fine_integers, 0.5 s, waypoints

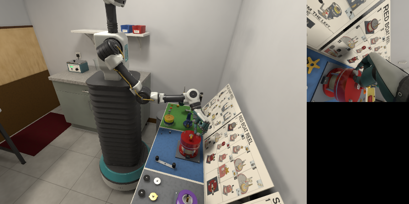R 561 -362 135, -25 -43 -87, 85 -52 1, 8, tips 11 29 124, 16 60 125, 7 45 63, -10 42 56, -22 41 51. Base. Camera 334 -1015 712, -6 86 -51, 100 8 2
56105,-36196,13499,24532,13703,-6468,812,1106,2920,12407,1570,6005,12503,662,4459,6324,-1039,4175,5637,-2198,4146,5094,0,0,0

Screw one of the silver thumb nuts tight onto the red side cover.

55976,-36223,13555,24554,13706,-6521,1560,1370,2470,12398,1475,6867,12512,666,4297,7013,-1036,4051,6265,-2159,3982,5550,-2,1,0
